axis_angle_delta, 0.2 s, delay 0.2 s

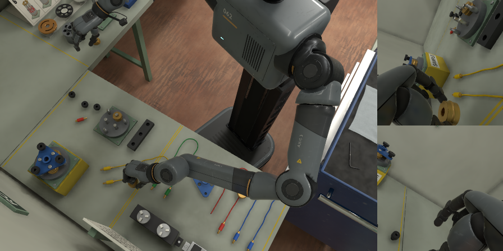R 448 -483 1075, 37 -10 -92, 93 -5 37, 23, tips 16 19 124, 26 74 125, 6 44 75, -13 40 66. L 603 33 960, 50 3 -87, -29 95 -14, 16, tips 16 -24 123, 25 -68 125, 6 -45 64, -14 -43 56. Camera 598 357 2023, -24 -32 -92, -78 62 -1

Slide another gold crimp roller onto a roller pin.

right position: 0.0 -0.1 0.0; gripper: 2.4; thumb: 0.0 0.0 0.0; index: 0.0 0.0 0.0; middle: 0.0 0.0 0.0; ring: 0.0 0.0 0.0
left position: -2.7 -9.4 1.8; rotation: 0.02 0.00 -1.00 3.7; gripper: 0.1; thumb: 0.2 -1.4 -0.3; index: -0.1 1.3 -0.3; middle: 0.0 0.0 0.0; ring: 0.0 0.0 0.0
